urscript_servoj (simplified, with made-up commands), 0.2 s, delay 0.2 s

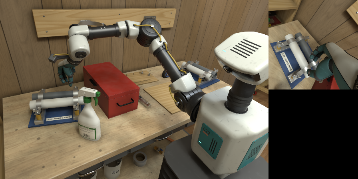R joints -6 131 80 -83 69 -110, 465 -542 221, -1 0 -100, 34 -94 0, 31, tips 15 24 125, 24 69 125, 7 70 125, -10 40 66, -22 39 59. Torso joints 269. Base. Camera 558 239 666, -43 -73 -53, -88 46 8
servoj([-0.1131, 2.2871, 1.3881, -1.4408, 1.2118, -1.9209])
rq_move(173)
set_thumb([0.015, 0.024, 0.125])
set_index([0.024, 0.069, 0.125])
set_middle([0.007, 0.070, 0.125])
set_ring([-0.010, 0.040, 0.066])
set_little([-0.022, 0.039, 0.059])
set_torso([0.269])
set_base([0.000, 0.000, 0.0000])

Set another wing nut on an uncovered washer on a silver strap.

servoj([-0.1160, 2.2915, 1.3885, -1.4373, 1.2103, -1.9188])
rq_move(174)
set_thumb([0.015, 0.023, 0.125])
set_ring([-0.010, 0.040, 0.065])
set_little([-0.021, 0.039, 0.059])
set_base([-0.042, -0.001, -0.2024])
